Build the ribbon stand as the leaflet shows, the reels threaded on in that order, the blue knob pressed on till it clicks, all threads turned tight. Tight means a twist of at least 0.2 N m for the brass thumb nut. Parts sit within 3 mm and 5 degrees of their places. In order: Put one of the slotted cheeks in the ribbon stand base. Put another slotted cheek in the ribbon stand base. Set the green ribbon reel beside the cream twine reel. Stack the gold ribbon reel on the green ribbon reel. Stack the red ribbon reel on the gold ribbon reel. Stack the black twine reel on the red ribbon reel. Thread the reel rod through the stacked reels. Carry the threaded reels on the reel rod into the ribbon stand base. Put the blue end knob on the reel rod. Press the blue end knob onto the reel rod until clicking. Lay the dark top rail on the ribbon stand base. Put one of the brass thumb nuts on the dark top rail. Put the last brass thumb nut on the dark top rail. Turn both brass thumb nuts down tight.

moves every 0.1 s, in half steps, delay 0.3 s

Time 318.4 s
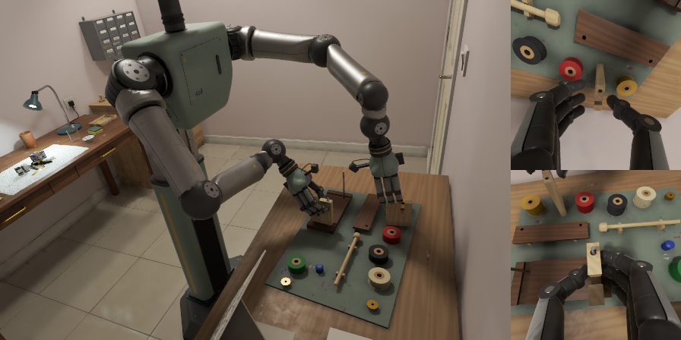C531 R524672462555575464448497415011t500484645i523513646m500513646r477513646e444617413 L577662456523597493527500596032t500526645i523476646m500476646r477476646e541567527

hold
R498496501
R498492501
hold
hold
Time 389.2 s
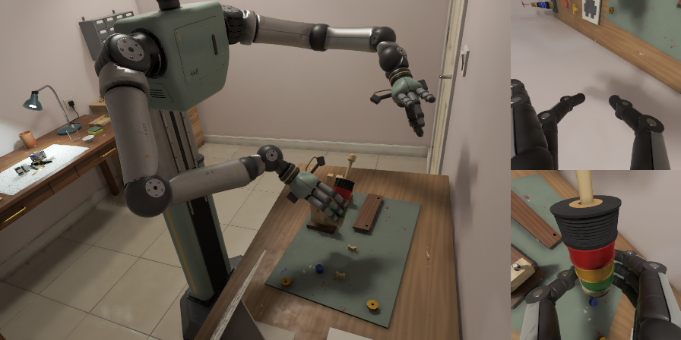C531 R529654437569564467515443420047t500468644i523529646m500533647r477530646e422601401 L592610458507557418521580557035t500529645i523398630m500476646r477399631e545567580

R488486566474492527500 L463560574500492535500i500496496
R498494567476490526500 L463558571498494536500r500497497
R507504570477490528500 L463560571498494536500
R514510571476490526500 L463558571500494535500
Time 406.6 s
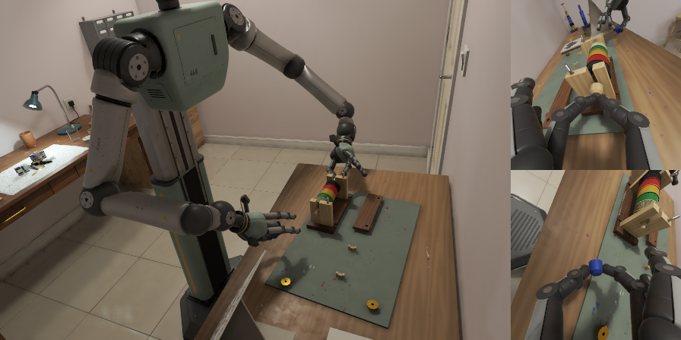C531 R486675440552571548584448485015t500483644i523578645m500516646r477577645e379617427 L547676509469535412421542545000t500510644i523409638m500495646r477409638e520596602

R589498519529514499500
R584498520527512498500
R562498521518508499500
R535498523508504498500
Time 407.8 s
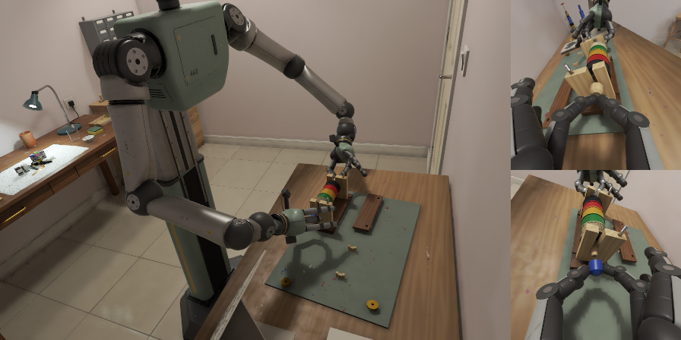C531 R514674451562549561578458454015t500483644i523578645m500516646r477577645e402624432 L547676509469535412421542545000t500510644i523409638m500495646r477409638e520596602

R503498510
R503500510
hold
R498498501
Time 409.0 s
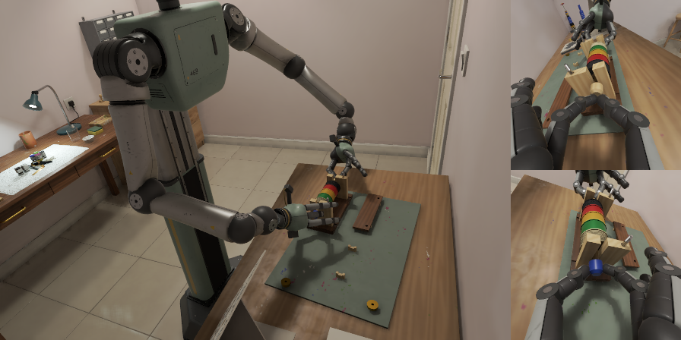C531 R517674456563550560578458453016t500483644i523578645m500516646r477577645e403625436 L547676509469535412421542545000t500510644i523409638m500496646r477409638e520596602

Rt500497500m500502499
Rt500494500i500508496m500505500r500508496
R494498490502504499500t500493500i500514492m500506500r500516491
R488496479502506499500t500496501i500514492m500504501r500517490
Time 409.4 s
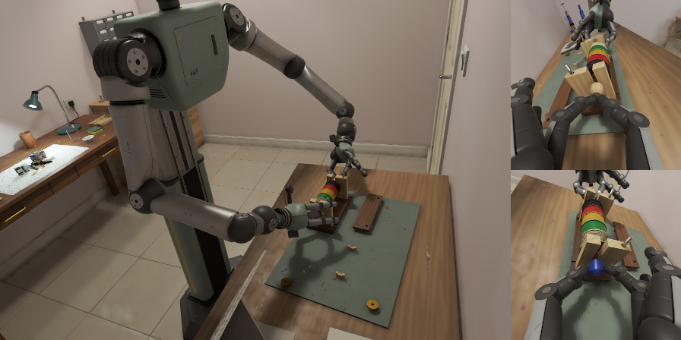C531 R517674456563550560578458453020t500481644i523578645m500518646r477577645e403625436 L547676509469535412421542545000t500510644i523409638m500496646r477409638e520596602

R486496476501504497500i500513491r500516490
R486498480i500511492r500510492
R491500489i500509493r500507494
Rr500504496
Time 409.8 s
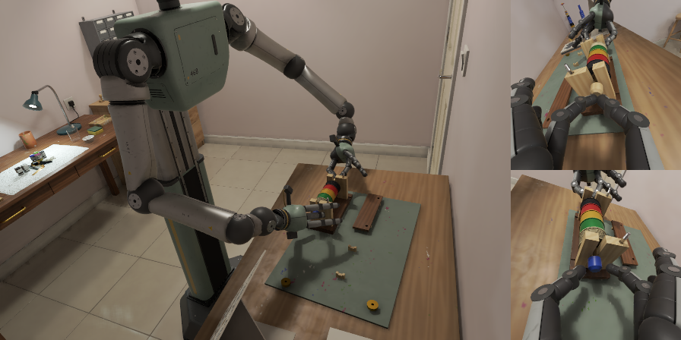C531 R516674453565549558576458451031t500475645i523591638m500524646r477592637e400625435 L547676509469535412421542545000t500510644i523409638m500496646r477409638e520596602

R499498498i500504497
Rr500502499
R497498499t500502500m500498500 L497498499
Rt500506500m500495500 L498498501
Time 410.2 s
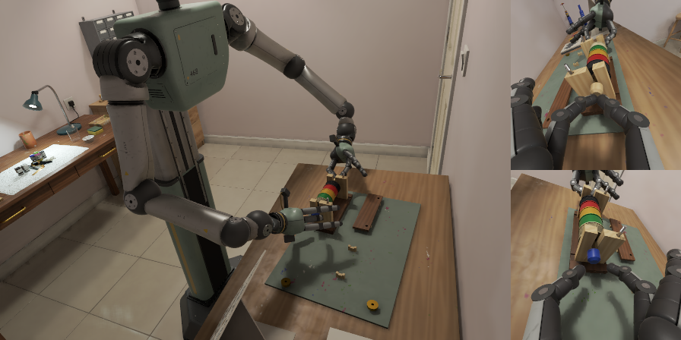C531 R515674451565549558576458450031t500475645i523600631m500524647r477601630e400624435 L547676509469535412421542545000t500510644i523409638m500496646r477409638e520596602

R498498501m500495500 L499498503
Rt500506500m500495500
Rt500506500m500495500
Rt500506500m500495500
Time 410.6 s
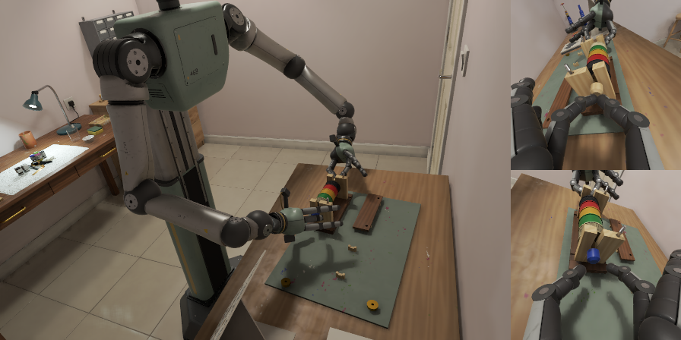C531 R515674451565549558576458450028t500476645i523603629m500523647r477603629e400624435 L547676509469535412421542545000t500510644i523409638m500495646r477409638e520596602

Rt500506500m500495500
Rt500506500m500495500
Rt500506500m500494500
Rt500506500m500494500 Lt500497499
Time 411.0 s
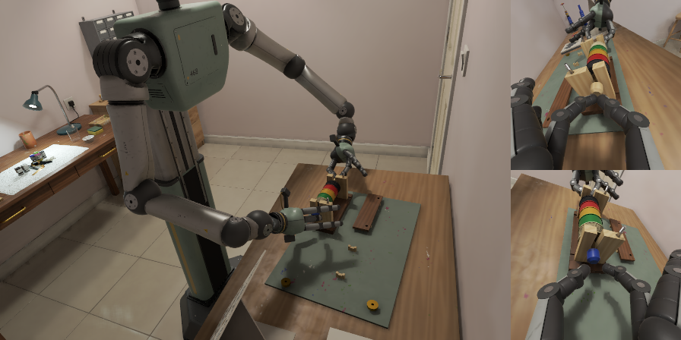C531 R515674451565549558576458450015t500483645i523603629m500517647r477603629e400624435 L548676509469535412421542545000t500510644i523409638m500495646r477409638e521596602

R498498501t500506500m500494500
R501498506m500494500
R504500511t500504499m500495498
R504500511t500507497i500498502m500490496r500498502 L496500498
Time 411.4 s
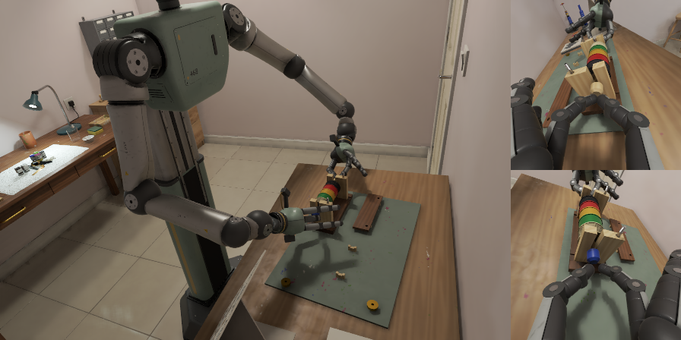C531 R515674451565549558576458450003t500490645i523603629m500510647r477603629e400624435 L548676509469535412421542545000t500510644i523409638m500495646r477409638e521596602

R504500511i500496503r500496503 L493500492
R505500513 L491500489t500498499m500503499
R508500514t500506497i500498502 L489500486
R510502517i500497503r500497502 L488500484
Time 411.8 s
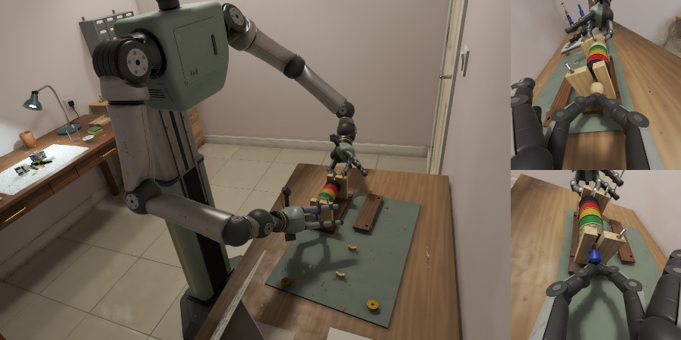C531 R515674452565549558576458450000t500492645i523603629m500508647r477602629e400625435 L548676509469535412421542544000t500510644i523409638m500496646r477409638e521596602

R509502518 L487500482m500501500
Ri500499501 Lt500495498i500498499m500505499r500498499
Lt500494498i500497498m500506499r500497498
R505500516 L488500488i500497498r500497498
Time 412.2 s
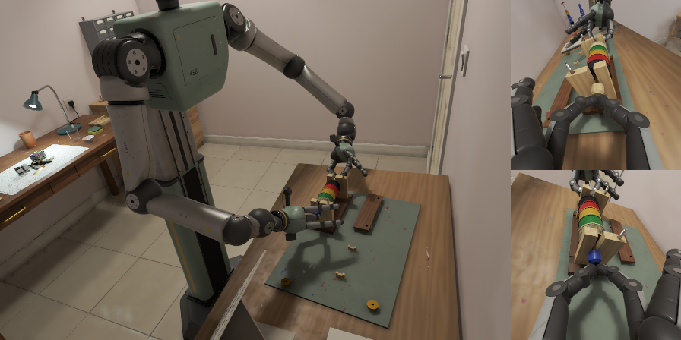C531 R516674452565549558576458450000t500492645i523599632m500508647r477598633e401625435 L548676509469535412421542544000t500511644i523409638m500497644r477409638e520596602

R502500511e509504511 L491500493t500493498r500497498
R500498507e507502508 L495498499i500498499m500507498
R498498504 L498498504t500493498r500498498
R496498500 L501498509t500492498m500509497r500498498
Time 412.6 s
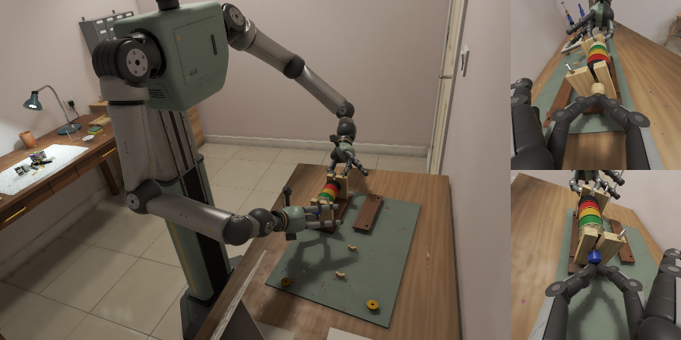C531 R516674452565549558576457450000t500492645i523598633m500508647r477596634e401625436 L548676509469535412421542544000t500511644i523407636m500497645r477406637e521596602

R493498497r500499501 L504498511t500492497i500501501m500510496
Rt500506498m500491496 L503498510t500491496i500502501m500513494
R496498498t500507497m500490495r500498502 Lt500490496i500502502m500514493r500497497
Rt500508497i500499500m500488495r500498502 Lt500489496i500502501m500515493r500497498
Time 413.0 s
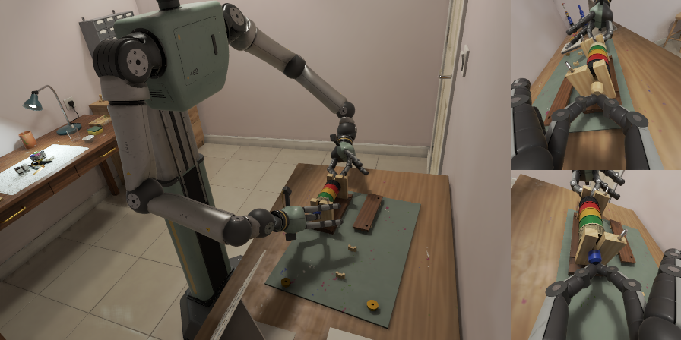C531 R516674452565549558576458450000t500493645i523598633m500506647r477596634e401625436 L548676510469535412421542545000t500509645i523405635m500496646r477406637e521596602

Rt500509496m500487493r500497502 Lt500492497i500506504m500511495r500500499
Ri500499500 Lt500498499i500504503m500504498r500501501
Rt500502498i500502499m500494496r500501499 Li500504502m500504498r500500499
Rt500491500i500504497m500507499r500507495 Li500501500m500504498r500497498
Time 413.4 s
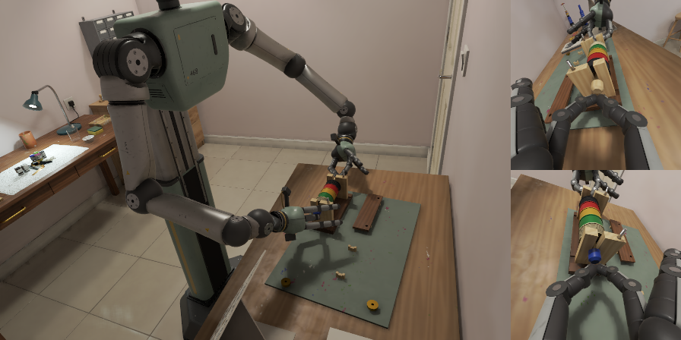C531 R515674452565549558576458450000t500494645i523597634m500506647r477595636e400625436 L549676511469535412421542545000t500508645i523407637m500496646r477407637e521595602

Rt500483500i500505496m500516500r500510493 Li500499499m500504498r500496497
Rt500482501i500503497m500516501 Li500498499
Ri500504496 Lt500498498r500497497
Rt500494500r500502498
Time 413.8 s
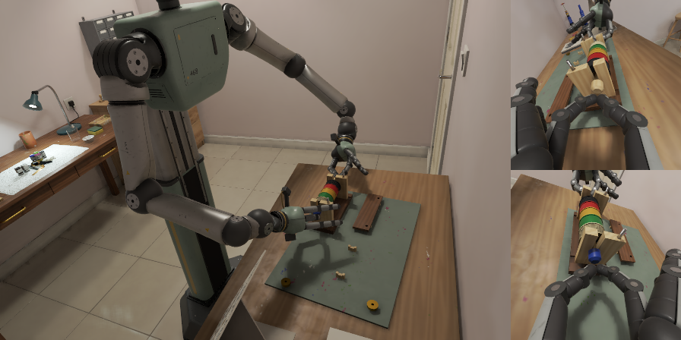C531 R515674452565549558576458450000t500490644i523600632m500509645r477597634e400625436 L549676511469535412421542545000t500509645i523412640m500495647r477409638e521595602

Ri500503498
Li500500499r500496497
Ri500504497
R498500501i500502498 Li500499499
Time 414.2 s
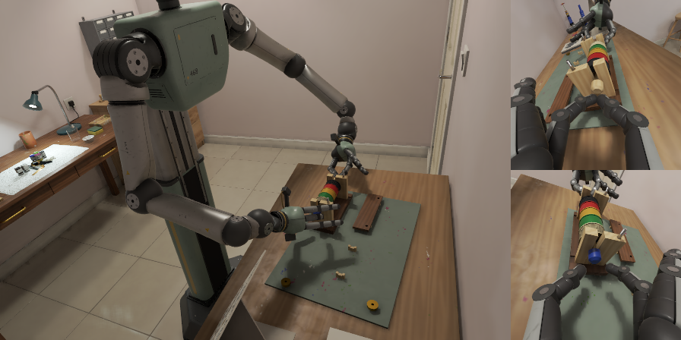C531 R515674452565549558576458450029t500476645i523599632m500523647r477601631e400625436 L549676511469535412421542545000t500510644i523410639m500495646r477408638e521595602

R503500510
R509498518
R510498520i500502498 Lm500503498
R509498518i500503497
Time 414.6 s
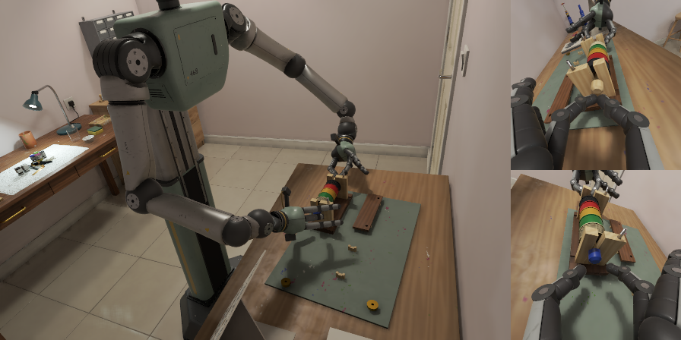C531 R515674452565549558576458450029t500476645i523602630m500523647r477601631e400625436 L549676511469535412421542545000t500510644i523410638m500496646r477406637e521595602

R504498511 Lm500503499
Lm500503499
hold
hold
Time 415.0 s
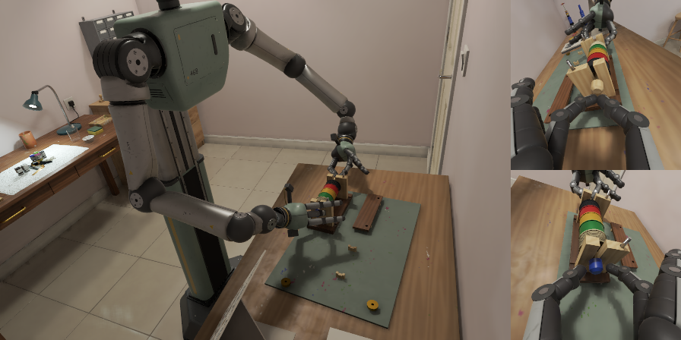C531 R518674457565549558576458450029t500476645i523600631m500523647r477601631e402626438 L549676511469535412421542545000t500510644i523409638m500495646r477406636e521595602

Rt500503500i500502498m500496500r500502498
Rt500505500m500495500
Rm500495500
Rt500505500i500503497m500495500
Rt500505500m500495500
Rt500502499i500503497m500495498r500502498
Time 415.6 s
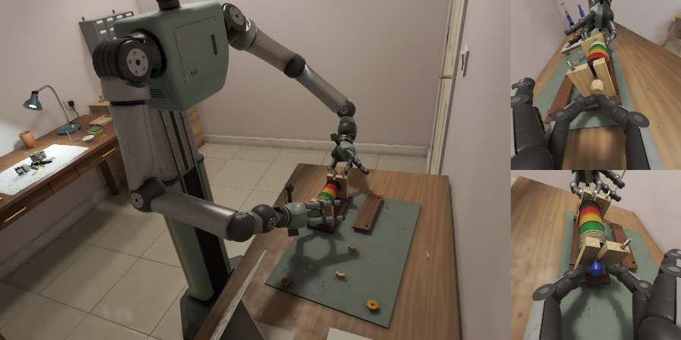C531 R518674457565549558576458450025t500478645i523600632m500521647r477601631e402626438 L549676511469535412421542545000t500510644i523409638m500495646r477406636e521595602

Rt500506497i500501499m500488495r500499500
Rt500511495i500497502m500481491r500496503
Ri500495504m500482492r500494505
R499498498t500512496i500494504m500482493r500495504
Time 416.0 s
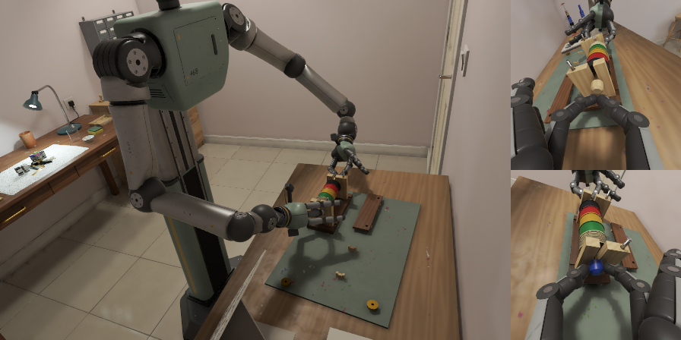C531 R518674457565549558576458450018t500481645i523599632m500518647r477600631e402626438 L549676511469535412421542545000t500510644i523409638m500495646r477406636e521595602

R495498496i500496503r500496502
R494498494r500497502
R494498494
R496498493i500500499r500495503
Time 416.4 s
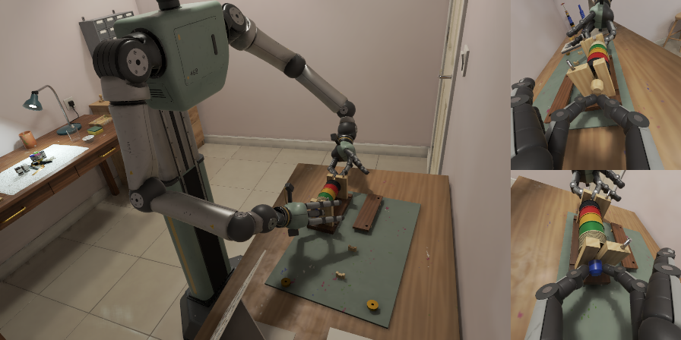C531 R518674457565549558576458450016t500482644i523592638m500516646r477593638e402626438 L549676511469535412421542545000t500510644i523409638m500495646r477406636e521595602

R496498493
hold
Ri500502499r500497502
R495498496
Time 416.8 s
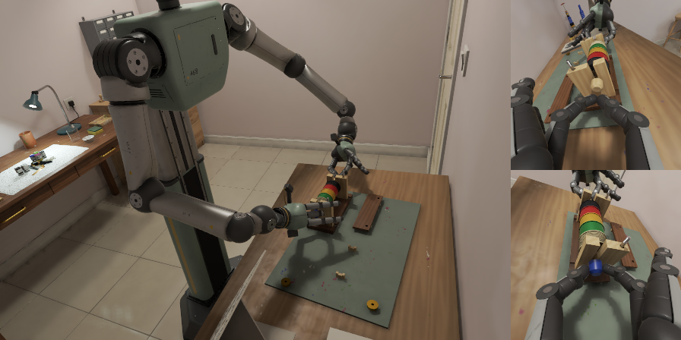C531 R517674456565549558576458450016t500482644i523589640m500516646r477589640e402625438 L549676511469535412421542545000t500510644i523409638m500495646r477406636e521595602

hold
R496498498
R500498500r500501499
R501498502
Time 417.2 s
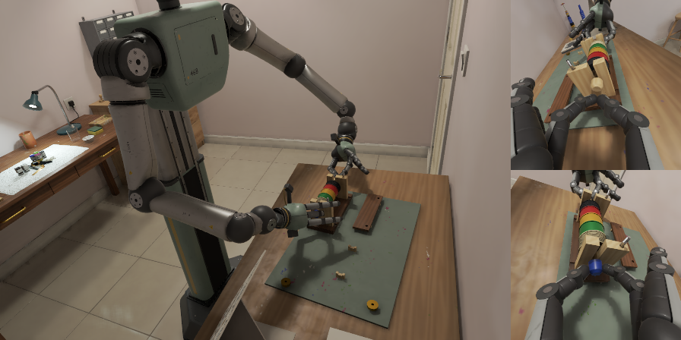C531 R517674456565549558576458451016t500482644i523586642m500516646r477584643e402625438 L549676511469535412421542545000t500510644i523409638m500495646r477406636e521595602

R501498506
Rr500498501
hold
R498498501
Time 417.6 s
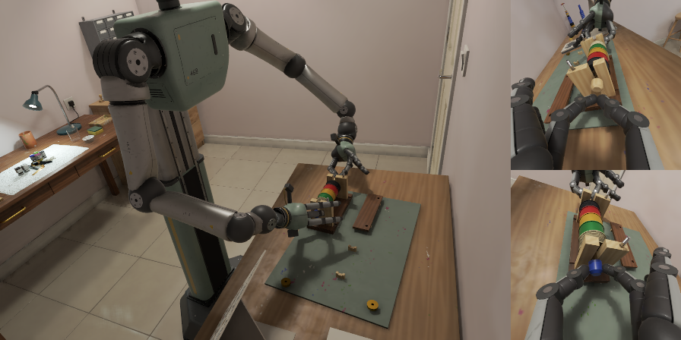C531 R518674456565549558576458450016t500482644i523588640m500516646r477584643e402625438 L549676511469535412421542545000t500510644i523409638m500495646r477406636e521595602

hold
hold
hold
Rt500506498m500491497
Rt500499500m500499500
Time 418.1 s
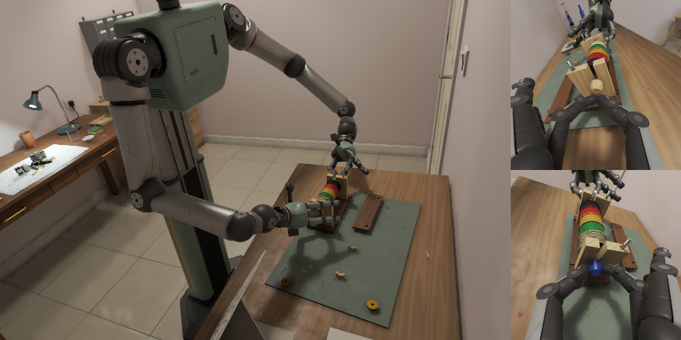C531 R518674457565549558576458450017t500482645i523588640m500516646r477582643e402626438 L549676511469535412421542545000t500510644i523409638m500495646r477406636e521595602

Rm500501500
Rt500499500
Rm500501500
Rt500499500
Rt500495500m500504500
hold
Ri500503498r500504498
Ri500506495m500502500r500512493
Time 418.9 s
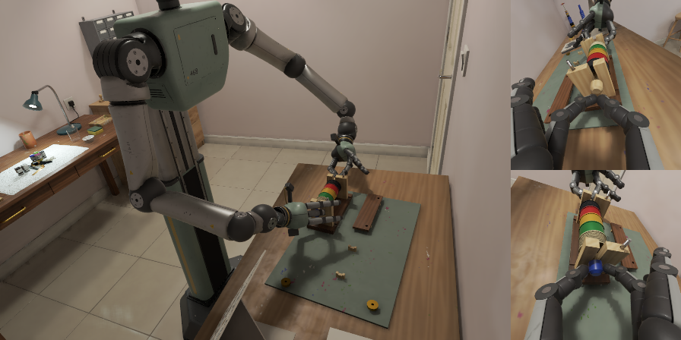C531 R518674457565549558576458450020t500480645i523588640m500518647r477582643e402626438 L549676511469535412421542545000t500510644i523409638m500495646r477406636e521595602

Ri500509493r500515490
Ri500507495m500501500r500512491
Ri500507495r500508494
Ri500504497r500507494
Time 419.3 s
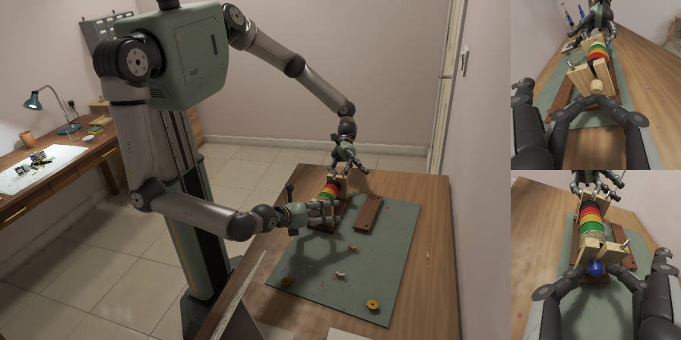C531 R518674457565549558576458450028t500476645i523591639m500522647r477590640e402626438 L549676511469535412421542545000t500510644i523409638m500495646r477406636e521595602

Ri500504496r500507494
Ri500504496r500504497
Rr500504496
R493498492i500508493 L499492503t500501500i500499500m500500499r500497497
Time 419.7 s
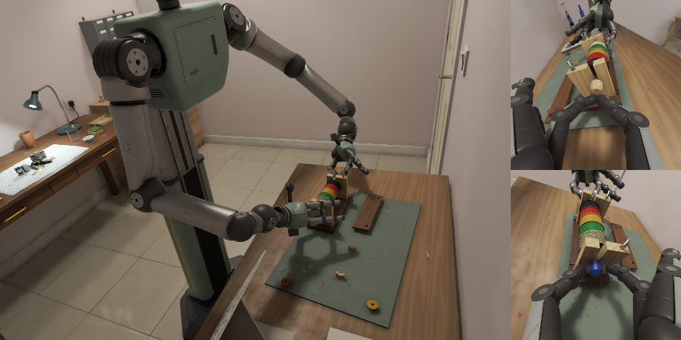C531 R518674457565549558576458450029t500475645i523597635m500523647r477598633e402626438 L549676511469535412421542545000t500510644i523409638m500495646r477406636e521595602

R486496480r500502498 L502480508t500513502i500495496m500486502r500496497
R479488468i500507494 L512472509503500501500t500525501i500490493m500470501
R476472463i500502498 L526468505508500502500t500530500i500490492m500466501
R480466470 L541476494514498503500m500476499r500496496
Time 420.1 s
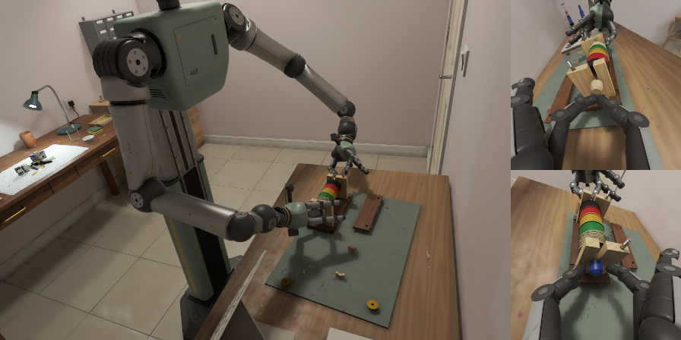C531 R518674456565549558576458450029t500475645i523597634m500523647r477601630e402625438 L549675511469535412421542545000t500510644i523409638m500495646r477406636e521595603

R489470481 L554496481519498508500m500488499r500496496
R494478490 L558512468524498509500i500497497
R497490495501500502500 L555514460524496509500t500502500r500493494
L544514457526496508500r500492493
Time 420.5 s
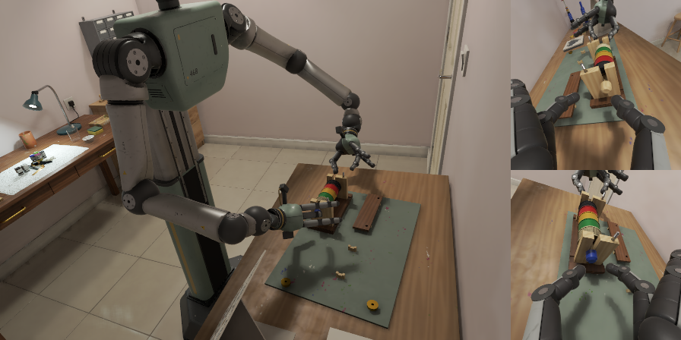C531 R514669449565549558576457450029t500475645i523603629m500523647r477603629e398624434 L555670512469539413420538546054t500536645i523399631m500464647r477403634e524591604

L532514453525498506500t500499500m500501500r500494494
L520512444525498506500r500498498
L509512437526496508500
L499514433524496509500
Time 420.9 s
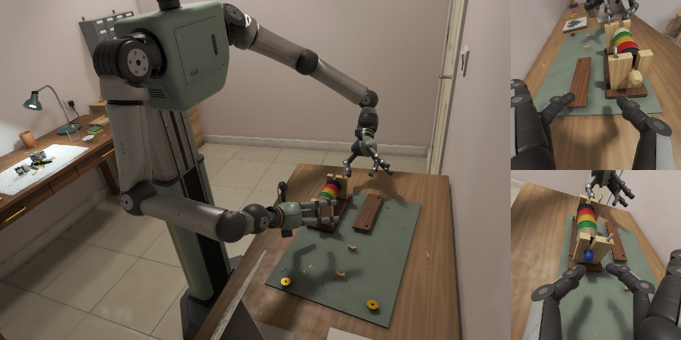C531 R513666448565549558576458450029t500475645i523603629m500523647r477603629e398624433 L567674505468551420416523549063t500541645i523400631m500460647r477399631e533589586

L496516430523496507500
L491516435519498505500e500490402
L485520448514498503500
L486520464508498502500
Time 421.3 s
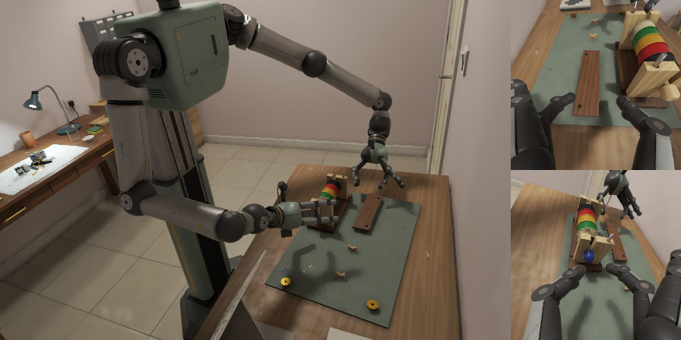C531 R513666448565549558576458450029t500475645i523603629m500523647r477603629e398624433 L571677492465562429414508550062t500541645i523400631m500461647r477397629e538587566

L487516478
L491508489
hold
L496498500
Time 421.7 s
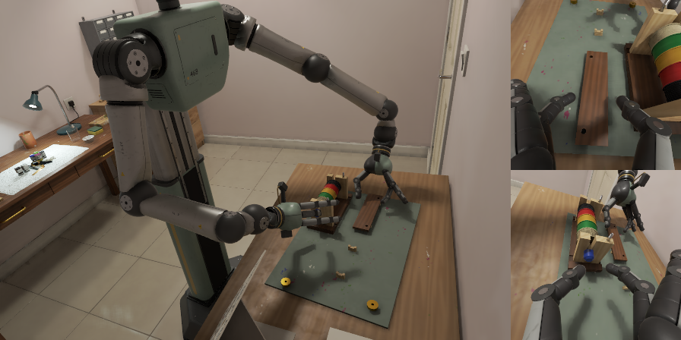C531 R513666448565549558576458450029t500475645i523603629m500523647r477603629e398624433 L569682480464567436413500548062t500541645i523400631m500461647r477397629e536587549

hold
hold
hold
L495496503
R499498503 L494496506
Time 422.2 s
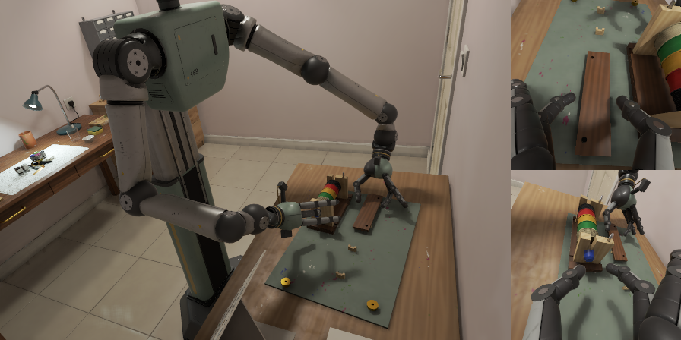C531 R513666448565549558576458450029t500475645i523603629m500523647r477603629e398624433 L569683478464568436413500548062t500541645i523400631m500461647r477397629e535587546

hold
hold
hold
L490508492
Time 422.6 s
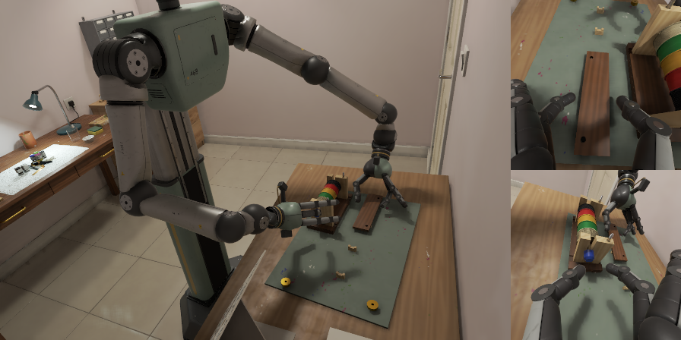C531 R513666448565549558576458450029t500475645i523603629m500523647r477603629e398624433 L569683479464568436413500548062t500541645i523400631m500461647r477397629e535587547

L485518483
L480520479
L485516483
L490508492
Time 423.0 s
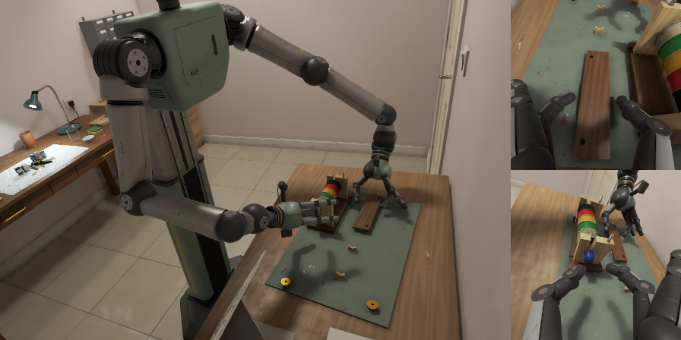C531 R513666448565549558576458450029t500475645i523603629m500523647r477603629e398624433 L568685478464568436413500549062t500541645i523400631m500461647r477397629e535588546

L495500499
R499498503
hold
Lr500501501
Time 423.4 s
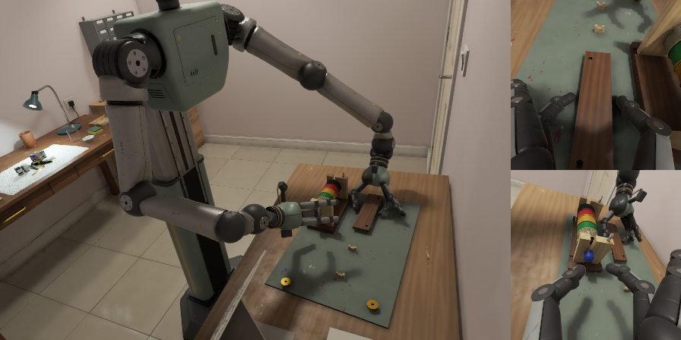C531 R513666448565549558576458450029t500475645i523603629m500523647r477603629e398624433 L566688474464568436413500549062t500541645i523400631m500461647r477397629e532590540

hold
R498498501495496496500t500498500m500502500 L495496503500500500500t500498500i500498498m500502500
R498498501471478475500t500497500m500504500 Lt500495500m500505500
R498498501446460453500t500497500 Lt500492500m500509500
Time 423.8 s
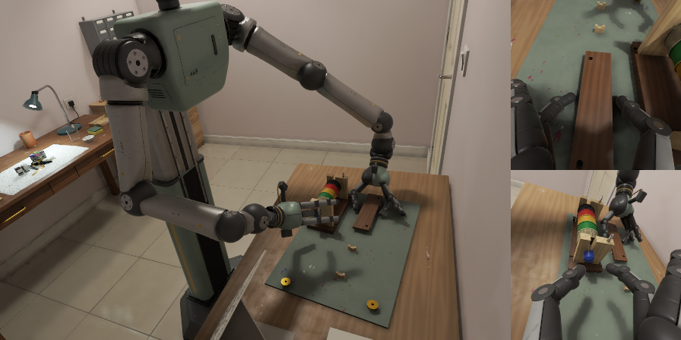C531 R513666448565549558576458450029t500475645i523603629m500523647r477603629e398624433 L566688474465568436413501548062t500541645i523400631m500461647r477397629e532590540

R499498498435452443500 Lt500489500m500511500
R498498501434452441500 Lt500498500m500503499
R498498501434450441500e496488477 Lt500492499i500499499m500512497r500503503
R498498501434450441500 Lt500486496i500502501m500523493r500506505
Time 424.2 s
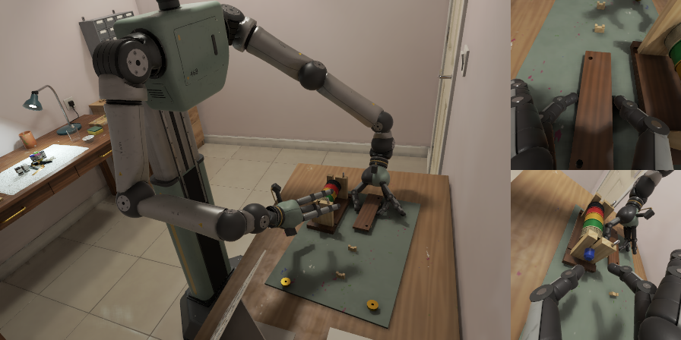C531 R513666448565549558570431480035t500473645i523603629m500526647r477603629e397622430 L566688474465568435413501549051t500536645i523400632m500467647r477397629e532590540

R498498501435452443500 Lt500480494i500505504m500529490
R498500501434452441500 L495494503i500506504m500527491r500506505
R498500501434450441500 L494476501t500479494i500504503m500529490r500506505
R498498501435452443500 L492452502t500480495i500503502r500506505
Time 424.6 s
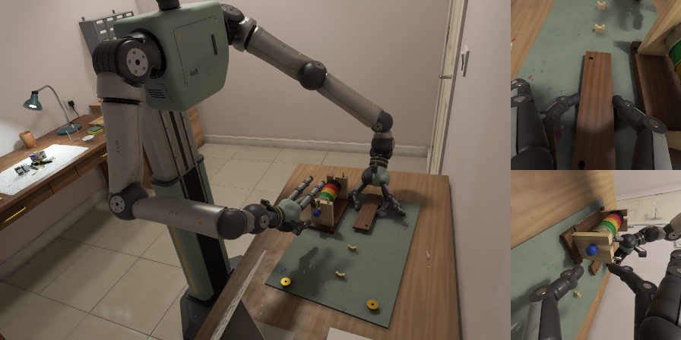C531 R513666448565549558529413540036t500472645i523603629m500527647r477603629e395620424 L566688474465568435413501548044t500533645i523403634m500471646r477398630e532590540

R498498501441458449500 L489432504r500506505
R498498504447462455500 L485424509r500507505
R498496504447462455500 L481416511
R498498501441456449500 L473404509i500498499r500505503
